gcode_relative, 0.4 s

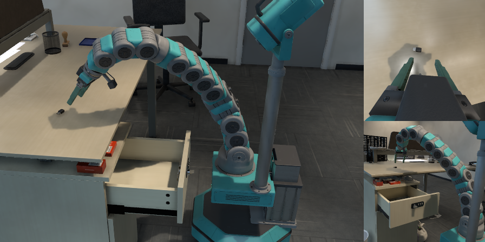R 665 218 814, 56 -17 -81, -27 -96 1, 58. Camera 176 1465 1450, 7 -87 -49, -100 -9 2

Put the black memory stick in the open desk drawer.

G91 G1 X18.5 Y16.7 Z1.3 A0.1 B-1.3 C-0.3 S55.0
